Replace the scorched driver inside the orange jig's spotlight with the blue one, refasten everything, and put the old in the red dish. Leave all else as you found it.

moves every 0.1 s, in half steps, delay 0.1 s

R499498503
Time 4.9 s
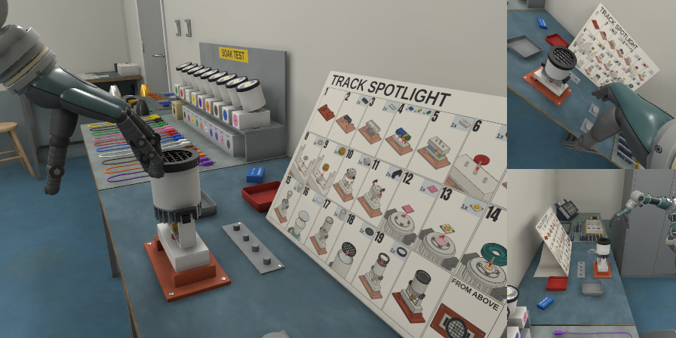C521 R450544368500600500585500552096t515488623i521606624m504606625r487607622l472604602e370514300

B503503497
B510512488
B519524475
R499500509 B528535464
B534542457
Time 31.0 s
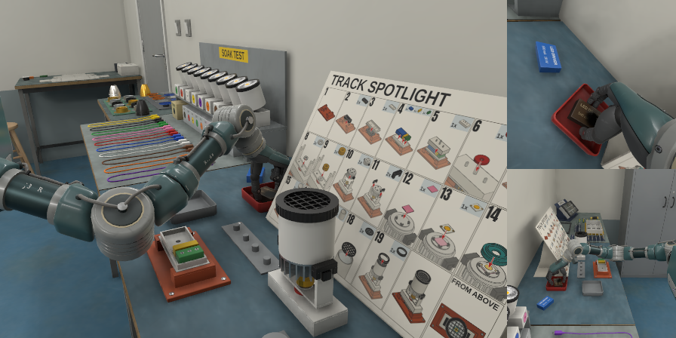C521 R503599482500600500579500561053t515511625i524579626m506579625r490542557l478541552e441577401

Rm500505500r500499503l501498504
Rm500504500r500500502
Rr500500502l501499503
R498490501r500500502
R498474501r500500502l500500502
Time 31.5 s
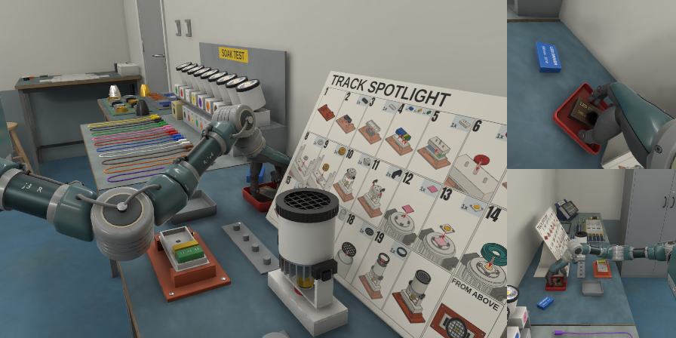C521 R503599482500600500579500561063t515508624i524585626m506585625r490541563l479539557e441577401

R494456508500504500500r500500502
R493446522500512500500m500499500r500500502l500500502
R489456542500524500500
R486480564498536501500r500499501
R484498582498544501500
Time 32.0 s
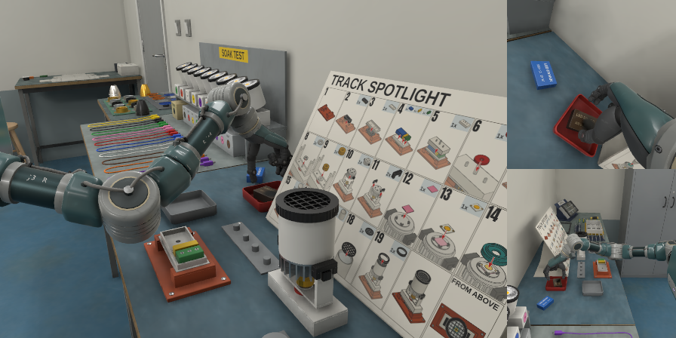C521 R502589488500600500586500550063t515508624i524585626m506586625r490541566l478539560e443572406

R483504586499548498500
R483504584499550498500
R482506582500550500500e485472605
R483506580500546500500
R484508575499544498500e471460601
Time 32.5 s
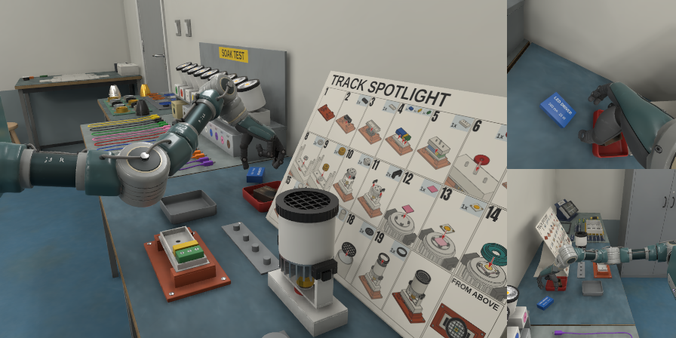C521 R498590511499600500600501508063t515508624i524585626m506586625r490540566l478539560e441567432

R487514560499534498500e474460583
R493520534499520498500e481474544
R496520512500508500500e492490520
R497510503e496500506
R498502501502500499500e501498502
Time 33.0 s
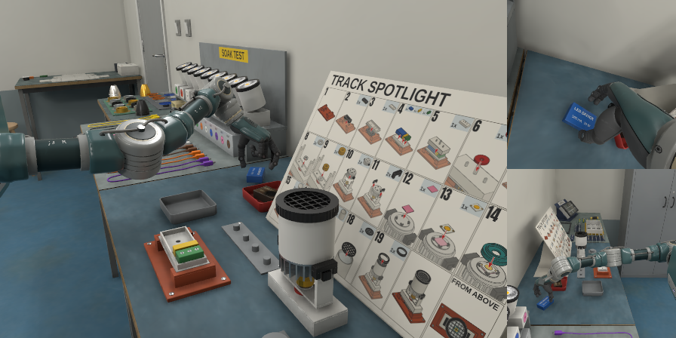C521 R496594522500600499599500486063t515508625i524585626m506586625r490540566l478539560e436559449

hold
R497498499
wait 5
R497500499
hold
R497498499
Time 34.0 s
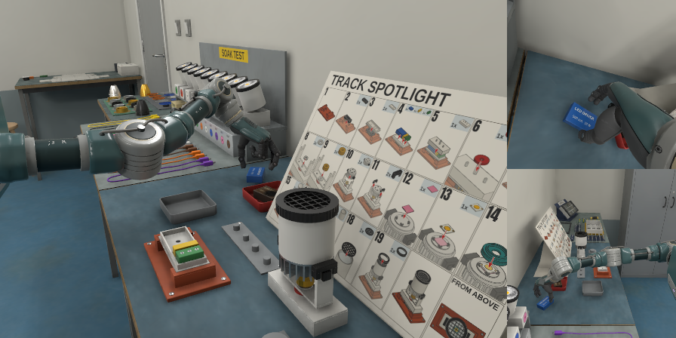C521 R496595522500600500599500486063t515508625i524585626m506586625r490540566l478539560e437559449

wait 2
R494508502
R491518505500498500500
R491524505e500502500
R494520502e501498497
R497510499e501500502
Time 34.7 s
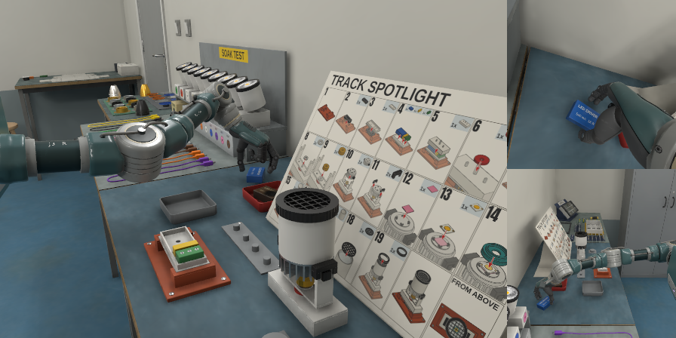C521 R495598522500600500599500487063t515508625i524585626m506586625r490540566l478539560e437560448

Re499502503
hold
hold
Rt500502500i500498500m500497500
Rt500508500i500492500m500492500
Rt500512500i500488500m500488500
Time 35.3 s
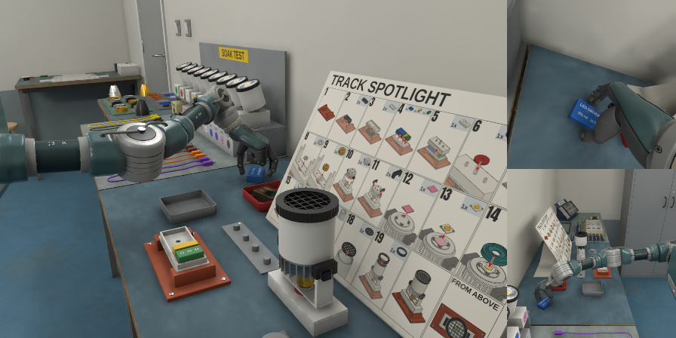C521 R495599522500600500599500487061t515509625i524584626m506584625r490540566l478539560e437561448

Rt500511500i500488500m500488500
Rt500510500i500495500m500495500
Rt500499500
Rt501505499i500497499m500498499r500500499l501500499
Rt501512498i499493499m500493498r500500497l501500497
Rt502517496i499491498m500492497
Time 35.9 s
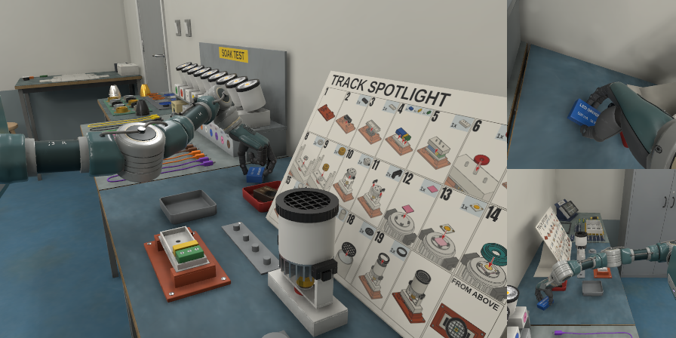C521 R495599522500600500599500487041t515518625i524573625m506574625r490540566l479539559e437560448

R498488501r500500497l501500497
R498476501t501518496i499489498m500491498r500500497l501501497e501478502
R497464499i499490498e504464499
R497458499r500500497l500500498e503462501
R497462499r500501497l500500498e501464504
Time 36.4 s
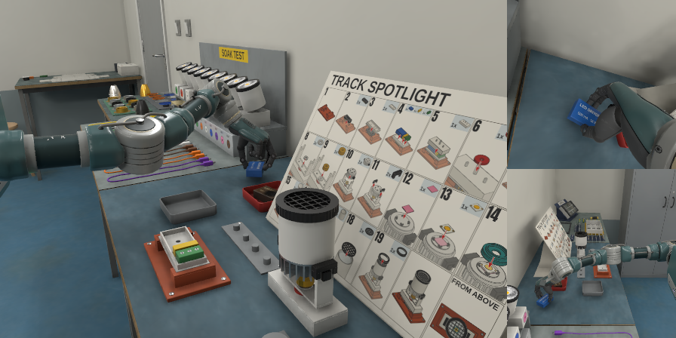C521 R495594522500600500599500487039t515519624i524572625m507573625r490540561l479540555e437556448

R498472501e499472504
R498486501
Rr500501498l500501498
hold
R497498499
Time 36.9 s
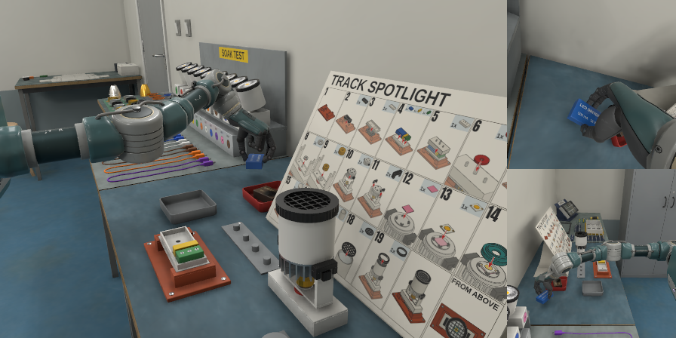C521 R495590522500600500599500487039t515519624i524572625m507573625r490541557l479540552e438551448

R497498497r499501499l500501499
R492496482499498498500e512496475
R484494461499494498500e525492445
R475492434499490498500e533498410
R467492416499486498500e532504390
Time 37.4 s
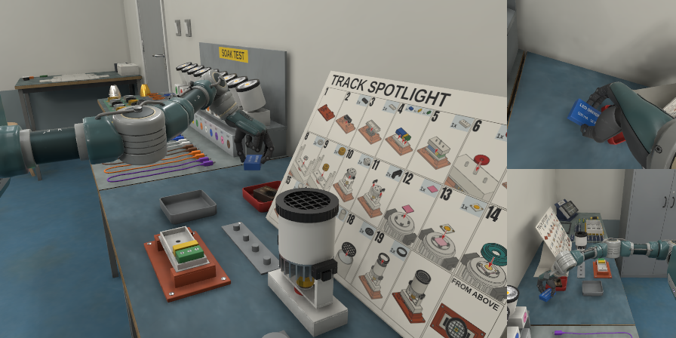C521 R493589517501600500600499490039t515519624i524572625m507573625r490542556l478542551e440550441

R465492404499486498500e527504381
R462492401499484498500
R462490401499484496500
R462490401497484497500
R462490401497484497500
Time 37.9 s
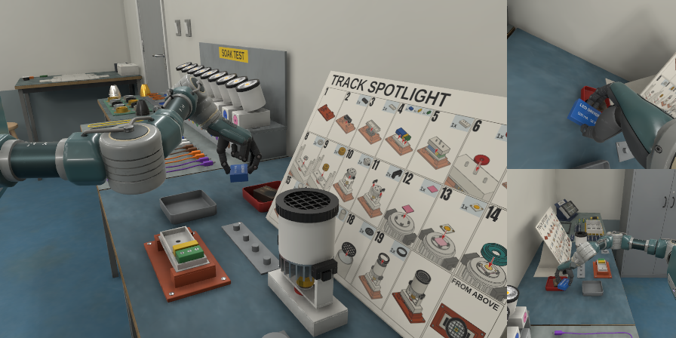C521 R484587491505600500600495504039t515519624i524572625m507573625r490542556l478542551e446551409

R462492401499484498500
R462492401499484498500e471498385
R462490401497484499500e463506386
R462488401497484497500
R462492401497484497500
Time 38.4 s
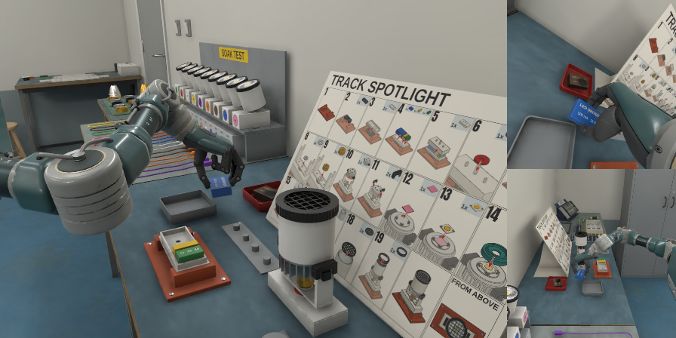C521 R474585463508600500598492519039t515519624i524572625m507573625r490542556l478542551e439552379

R462490403499484496500
R462492403499484498500
R462490401499484498500t502518497m499491497r500501499e405490395
R462490403499484496500
R464492407499484496500
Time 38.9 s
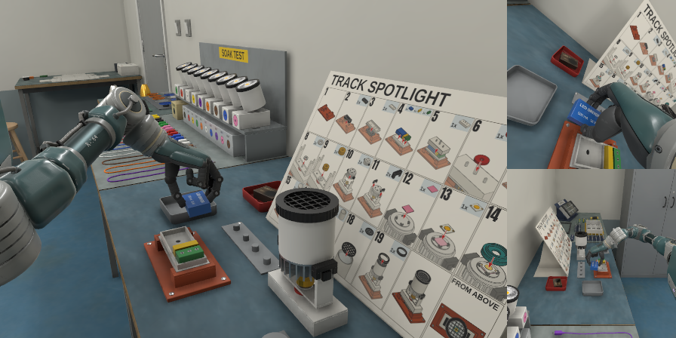C521 R465582436511599500593489534039t515519624i524572625m506573625r490542556l478542551e419553350

R467496416497486499500
R478504442499490498500
R488516470
R494514489
hold
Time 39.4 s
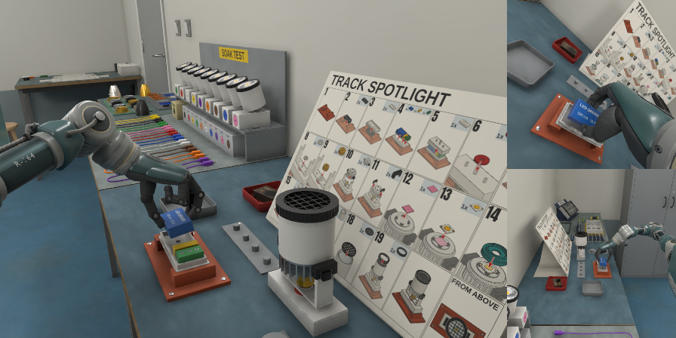C521 R459584420513599501590488542039t515518624i524572625m506572625r490543556l478542551e396550334

hold
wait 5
R499506503498498501500
R501514504496496499500
R501518504
R499518503500500500500
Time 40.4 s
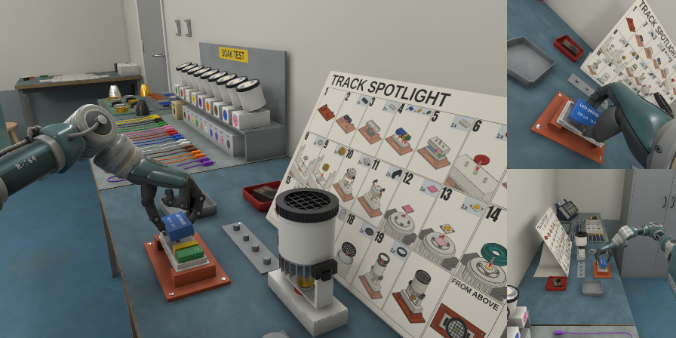C521 R459585420513599499589488544039t515518624i524572625m506572625r490543556l478542551e396550334

R496512501
R496506501
R492502503
R492502503499500503500
R499506503498500513500
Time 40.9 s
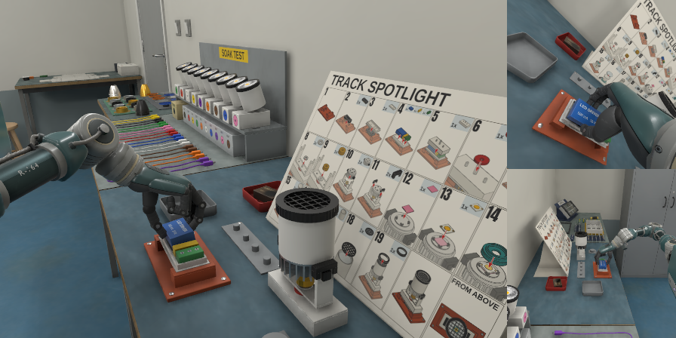C521 R459589420513599500589489544039t515518624i524572625m506572625r490543556l478542551e395550334

R508512504500500525500
R508512504501500521500
R503508501
R496504501
hold
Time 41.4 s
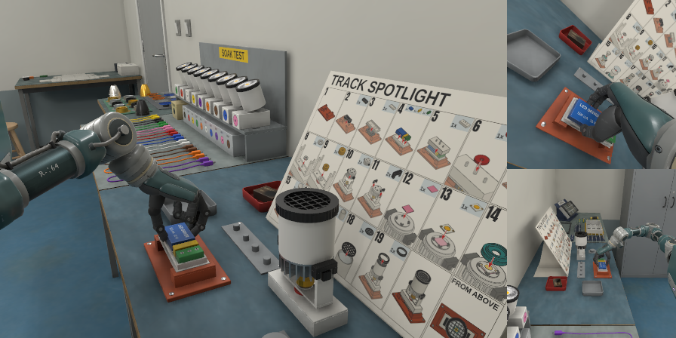C521 R460591421499600499590501544039t515518624i524572625m506572625r490543556l478542551e399551336

hold
hold
Rt500518496m500492498
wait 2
Rt500509499i500495499m500496499
Rt501500500i500501500m500499500
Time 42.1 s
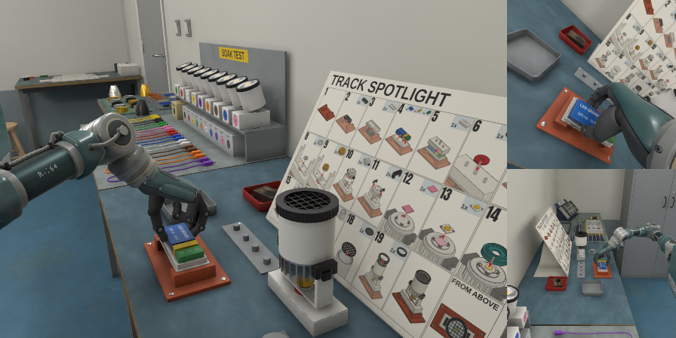C521 R459591421500600499590500544039t514518624i524572625m506572625r490543556l478542551e399551336

Rt501499500m500501500
Rt501499500i500502500m500502500
Rt500499500i500502500m500503500
Rt500498500i500503500m500504500
Rt500492500i500509500m500511501r500499504l500499503
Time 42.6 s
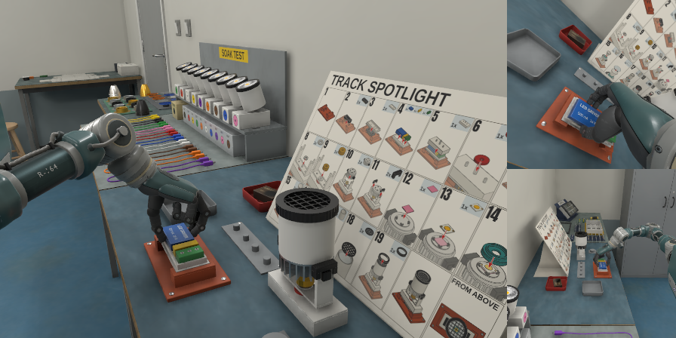C521 R459592420500600499590501544044t515515624i524575625m506574625r490543556l478542551e399551336

Rt500488500i500514500m500514501r500499503
Rt500485500i500517500m500517500r500498507l501498506
Rt500484500i500517500m500517500r500499504l501499503
Rt500483499i500517499m500517500
Rt500489498m500512500r500500502l500500502
